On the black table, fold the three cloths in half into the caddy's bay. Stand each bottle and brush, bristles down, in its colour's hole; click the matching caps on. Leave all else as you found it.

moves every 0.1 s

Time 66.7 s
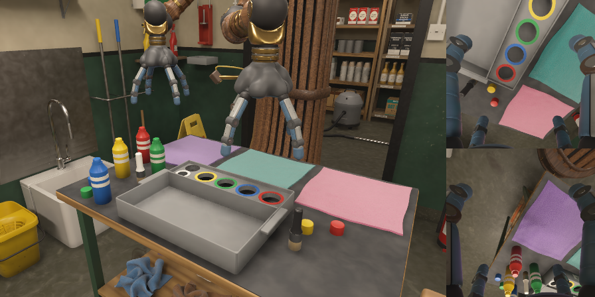C522 R444556536500600500563500423195t500390679i609500679m500609679r391500679e430491639 L525559424500600500436500577195t500610679i610500679m500390679r390500679e514493528

R501499501 L501499501
B501503502
B505512509
B510525517
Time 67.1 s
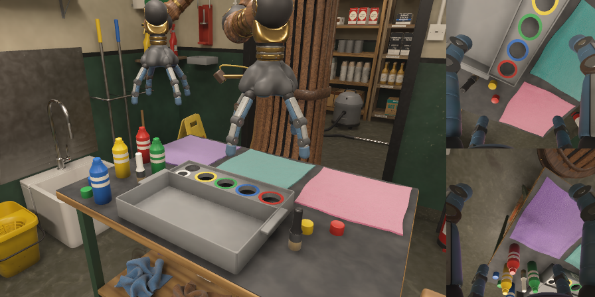C522 R446556531500600499565499424195t500390679i609500679m500609679r391500679e430491635 L529558421500600499435501576195t500610679i610500679m500390679r390500679e516493525

B514536525
B517546532
B520553537
R502499500 B522557540
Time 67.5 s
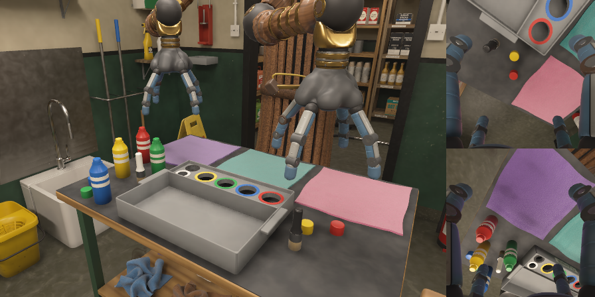C522 R464556497500600500572500431195t500390679i609500679m500609679r391500679e436491603 L558559396500600500428500569195t500610679i610500679m500390679r390500679e532493501

B521558541
B520557541
B519553538
B518547534
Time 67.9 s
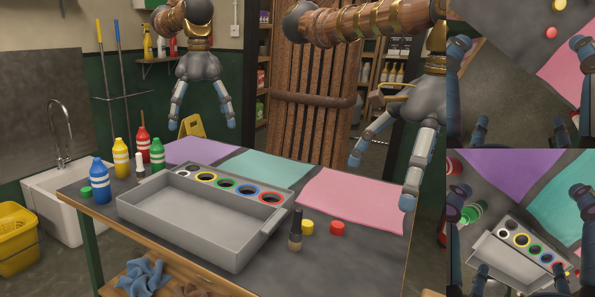C522 R489556462500600500580500440195t500390679i609500679m500609679r391500679e448491563 L594559373500600500420500560195t500610679i610500679m500390679r390500679e556493474

B515539528
B511528520
B506516512
hold
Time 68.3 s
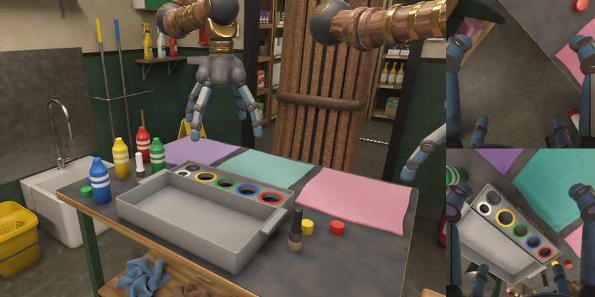C522 R501556447500600501583501444195t500390679i609500679m500609679r391500679e457491543 L611559363499600501417499555195t500610679i610500679m500390679r390500679e569493461

hold
hold
hold
hold
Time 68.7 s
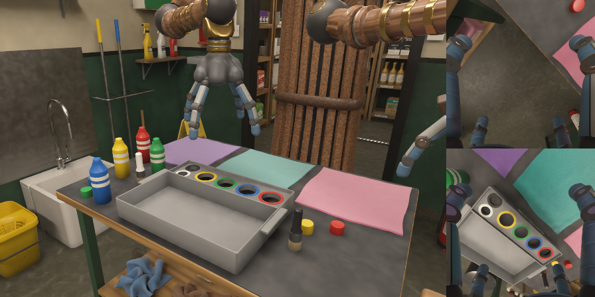C522 R500556448500600500583500444195t500390679i609500679m500609679r391500679e457491543 L610558365500600500417500555195t500610679i610500679m500390679r390500679e570493461

hold
hold
hold
hold
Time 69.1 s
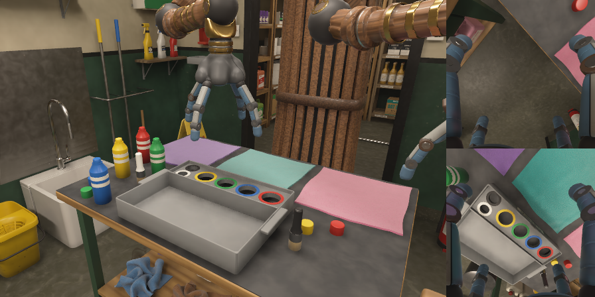C522 R500556447500600500583500444195t500390679i609500679m500609679r391500679e457491542 L610559364500600500417500555195t500610679i610500679m500390679r390500679e570493460

hold
hold
hold
L503499500
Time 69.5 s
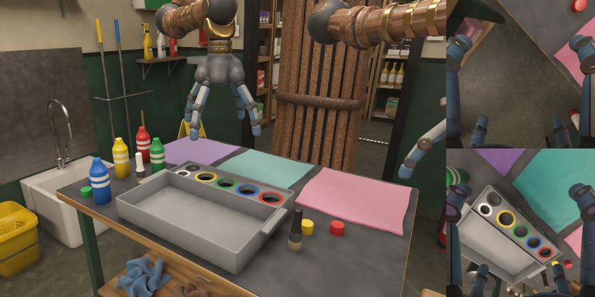C522 R500556448500600500583500444195t500390679i609500679m500609679r391500679e457491542 L610559364500600500417500556195t500610679i610500679m500390679r390500679e570493460

L505499500500500499500
L506499500500500498500
L507499500500501498500e507504498
L508499500500501498500e509505498
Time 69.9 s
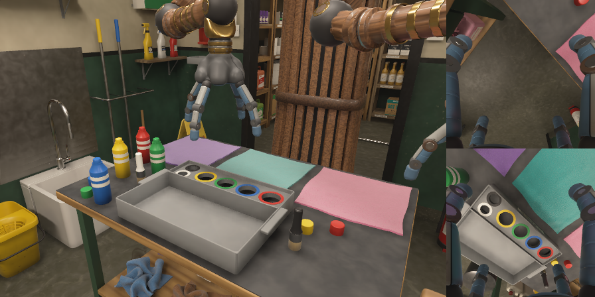C522 R500556448500600500583500444195t500390679i609500679m500609679r391500679e457491542 L613558364503600500417502556195t500610679i610500679m500390679r390500679e571494460

L510499500501500497500e509505497
L512499500501500496500e509505497
L513499500500501496500e510506498
L513499500500501496500e512506498
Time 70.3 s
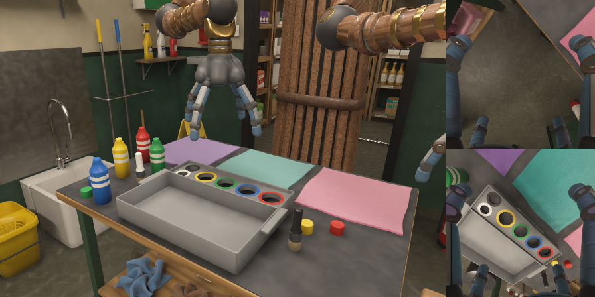C522 R500556448500600500583500444195t500390679i609500679m500609679r391500679e457491542 L618558363508600501418506557195t500610679i610500679m500390679r390500679e575497460

L515500501501501495500e513507498
L516501501501501494500e514507498
L517502502502501494500e515508498
L518501502502501494500e516509499
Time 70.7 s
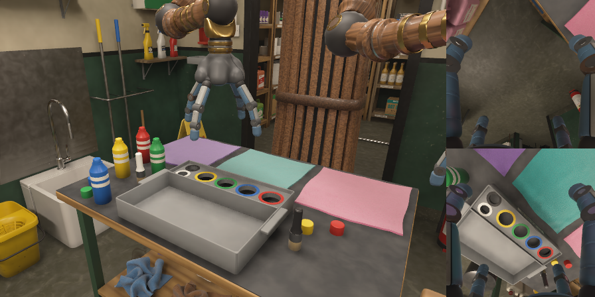C522 R500556448500600500583500444195t500390679i609500679m500609679r391500679e457491542 L625559363517598504420512558195t500610679i610500679m500390679r390500679e581501460

L518502504502502493500e517510500
L518503505502502493500e518510502
L519505507503502493500e519510502
L520506508503502492500e519510502
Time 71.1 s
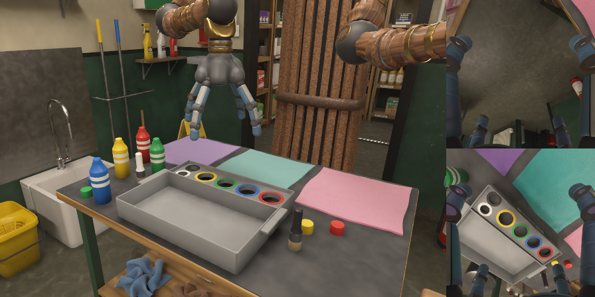C522 R500556448500600500583500444195t500390679i609500679m500609679r391500679e457491542 L634561366528596508423518561195t500610679i610500679m500390679r390500679e590506461

L520507509503502492500e519510504
L517507510504502492500e520510504
L513506509504503493500e519509504
L506504505503505495500e515506503
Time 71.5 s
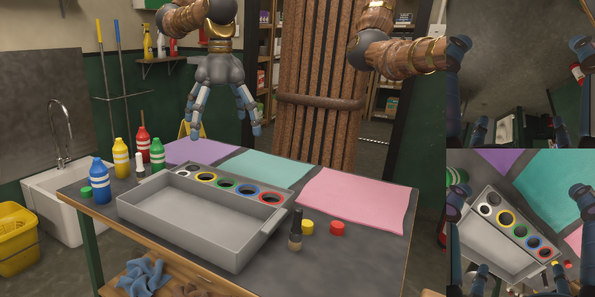C522 R500556448500600500583500444195t500390679i609500679m500609679r391500679e457491542 L641564369539591511428523566195t500610679i610500679m500390679r390500679e598511464

L496501499501506497500e511503500
L486497492500508500500e508501497
L477492486500510502500e505498493
L470489483500512504500e503496490
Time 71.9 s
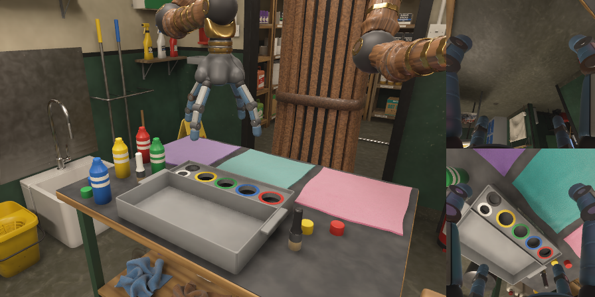C522 R500556448500600500583500444195t500390679i609500679m500609679r391500679e457491542 L634562364541591507438522575195t500610679i610500679m500390679r390500679e603512464

L466487482499513504500e502495490
L466487483499513504500e502495490
L465487485499513505500e502495489
L465488487500514505500e502495489
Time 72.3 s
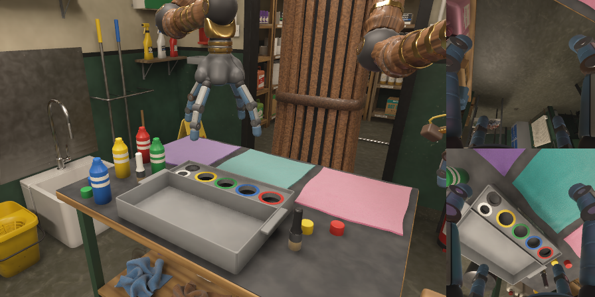C522 R500556448500600500583500444195t500390679i609500679m500609679r391500679e457491542 L618557356535594499453519586195t500610679i610500679m500390679r390500679e604510460

L465489489500514504500e503495489
L464490491501514503500e504495490
L464491494501515503500e504495490
L466491496501515503500e504495490
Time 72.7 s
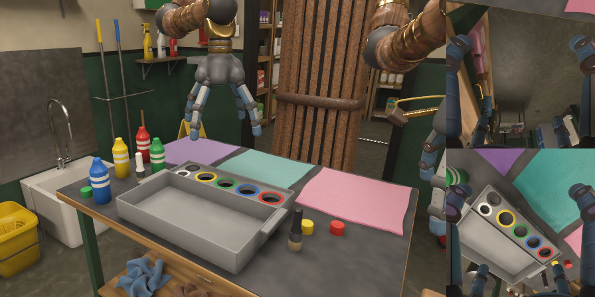C522 R500556448500600500583500444195t500390679i609500679m500609679r391500679e457491542 L602554352531595493473516595195t500610679i610500679m500390679r390500679e606509457

L468492498502515503500e505495490
L470491499501514502500e506495489
L473490499500513501500e507496490
L476490500500512501500e508496490
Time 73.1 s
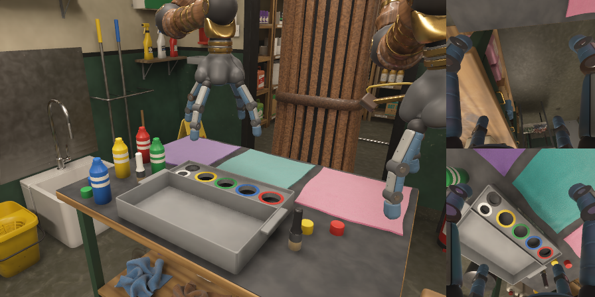C522 R500556448500600500583500444195t500390679i609500679m500609679r391500679e457491542 L589550350528595488493514599195t500610679i610500679m500390679r390500679e609508453

L478490501500511501500e509496490
L480491503500511501500e510496491
L481493506500511501500e510497492
L481495508501512500500e510497492
